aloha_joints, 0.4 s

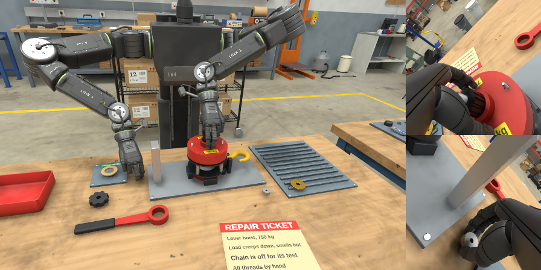R joints 87 66 -125 126 22 -45 79, 430 -224 13, 0 0 -100, 97 26 1, 18, tips 12 23 104, 20 52 105, 5 54 105, -9 35 47, -18 35 43. L joints 113 14 -121 118 59 -68 114, 461 -3 139, 0 1 -100, -100 0 0, 60, tips 12 -3 105, 20 -76 106, 5 -75 106, -8 -34 56, -18 -33 50. Torso joints 705. Base. Camera 1068 -187 508, -84 24 -49, 25 97 4
[1.965, 0.247, -2.120, 2.065, 1.028, -1.187, 1.991, 0.75, 0.012, -0.003, 0.105, 0.020, -0.076, 0.106, 0.005, -0.075, 0.106, -0.008, -0.034, 0.056, -0.018, -0.033, 0.050, 1.525, 1.154, -2.185, 2.204, 0.380, -0.780, 1.376, 0.22, 0.012, 0.023, 0.104, 0.020, 0.052, 0.105, 0.005, 0.054, 0.105, -0.009, 0.035, 0.047, -0.018, 0.035, 0.043, 0.705, 0.000, 0.000, 0.000]

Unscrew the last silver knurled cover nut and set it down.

[1.964, 0.249, -2.122, 2.067, 1.026, -1.187, 1.992, 0.75, 0.012, -0.003, 0.105, 0.020, -0.076, 0.106, 0.005, -0.075, 0.106, -0.008, -0.034, 0.055, -0.018, -0.033, 0.050, 1.524, 1.148, -2.183, 2.203, 0.382, -0.783, 1.378, 0.04, 0.015, 0.043, 0.097, 0.018, 0.043, 0.101, 0.005, 0.043, 0.100, -0.009, 0.035, 0.047, -0.018, 0.035, 0.043, 0.705, 0.000, 0.000, 0.000]
